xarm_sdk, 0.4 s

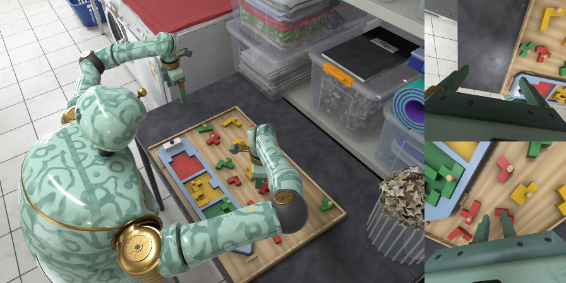R 546 -89 82, -1 1 -100, 63 78 0, 25. L 494 383 170, 0 0 -100, -1 -100 0, 110. Base. Camera 131 -607 1014, 30 60 -74, 85 -52 -7
right.set_servo_cartesian([546.3, -88.7, 81.7, -179.9, -0.8, 141.1])
right.set_gripper_position(197)
left.set_servo_cartesian([494.1, 382.8, 170.4, 179.8, 0.0, -0.3])
left.set_gripper_position(850)
base.move(0.0, 0.0, 0.0)

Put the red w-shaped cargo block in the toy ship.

right.set_servo_cartesian([585.8, -103.3, 55.9, -180.1, -0.5, 136.6])
left.set_servo_cartesian([494.0, 382.8, 170.3, 179.7, 0.1, -0.3])
base.move(0.0, 0.1, 0.0)
